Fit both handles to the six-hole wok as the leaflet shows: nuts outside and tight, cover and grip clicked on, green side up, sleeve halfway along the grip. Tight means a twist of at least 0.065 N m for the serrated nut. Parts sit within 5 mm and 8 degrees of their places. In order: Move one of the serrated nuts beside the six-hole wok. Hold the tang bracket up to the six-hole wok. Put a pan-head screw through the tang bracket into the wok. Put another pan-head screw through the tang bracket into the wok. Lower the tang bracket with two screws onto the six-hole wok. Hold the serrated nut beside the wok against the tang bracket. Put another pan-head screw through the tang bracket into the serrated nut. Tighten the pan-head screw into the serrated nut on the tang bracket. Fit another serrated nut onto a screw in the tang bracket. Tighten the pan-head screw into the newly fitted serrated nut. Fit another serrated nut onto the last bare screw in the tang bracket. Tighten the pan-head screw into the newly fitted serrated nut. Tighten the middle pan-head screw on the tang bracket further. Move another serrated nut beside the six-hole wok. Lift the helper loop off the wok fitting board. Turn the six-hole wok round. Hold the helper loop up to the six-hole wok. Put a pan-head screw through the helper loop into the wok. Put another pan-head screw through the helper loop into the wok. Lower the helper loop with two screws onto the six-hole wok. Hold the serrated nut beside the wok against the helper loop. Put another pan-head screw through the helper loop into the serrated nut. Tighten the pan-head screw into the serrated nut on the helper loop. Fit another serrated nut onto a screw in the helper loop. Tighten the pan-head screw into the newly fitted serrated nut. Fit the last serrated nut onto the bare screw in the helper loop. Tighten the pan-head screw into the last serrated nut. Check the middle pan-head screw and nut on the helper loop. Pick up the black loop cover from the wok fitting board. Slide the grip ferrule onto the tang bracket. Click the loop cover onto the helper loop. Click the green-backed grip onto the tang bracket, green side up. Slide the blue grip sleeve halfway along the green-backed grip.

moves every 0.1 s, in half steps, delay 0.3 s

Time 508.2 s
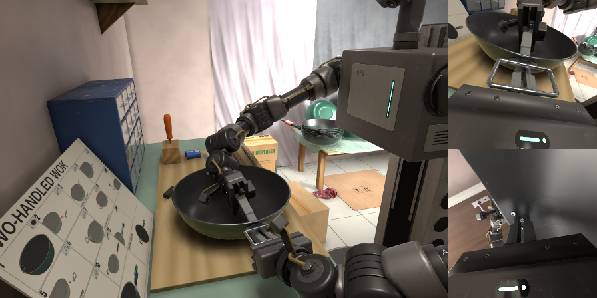C521 R513599383535532412505593535011e525566497 L514602381465524590593500536007e597548310

R498498501
R498498505498498505500
R496498506486488535500
R497498503469474572500
R498498501460466595500
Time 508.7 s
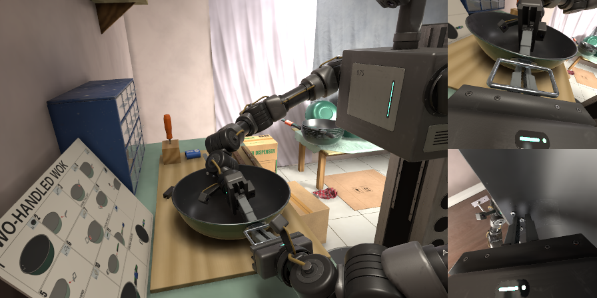C521 R513600383535532412505593536013e525566497 L514602381465524590593500536007e597548310

R501500502458464601500
R501498502459464598500
R501500502458464601500
R500498500458464601500
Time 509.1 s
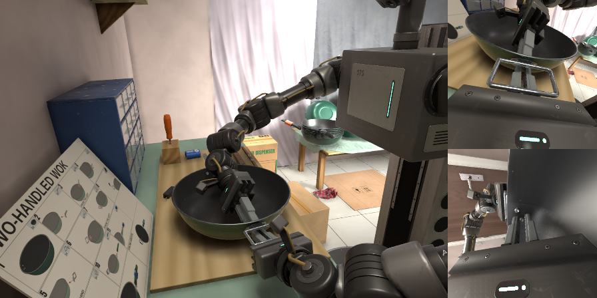C521 R513600384534532412453587513013e523563499 L514602381465524590593500536007e597548310

R500500500459464598500
R498500501459464598500
R501500502459464598500
R501498502459464598500
